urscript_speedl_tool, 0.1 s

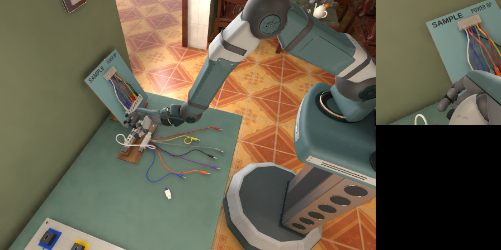R -205 612 455, -70 47 -54, -62 -4 78, 12, tips 17 28 107, 17 66 108, 6 44 74. Base. Camera 704, 1 78 62, 100 -1 0

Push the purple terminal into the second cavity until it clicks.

speedl(in_tool([0.023, -0.031, -0.081, 0.12, -0.23, 0.46]), a=5)
rq_move(224)
set_thumb([0.000, 0.000, 0.000])
set_index([0.000, 0.000, 0.000])
set_middle([0.000, 0.000, 0.000])
set_base([0.000, 0.000, 0.00])
